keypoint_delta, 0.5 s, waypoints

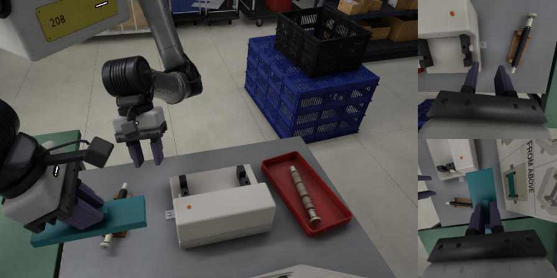R -178 356 241, 41 91 9, 21 0 -98, 13. L -134 448 436, 15 91 -38, -99 17 1, 33. Base. Camera 583, -1 67 74, 100 1 0

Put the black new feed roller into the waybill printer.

R500500500503499487497499512 L424527499502500502502498499 B500500500
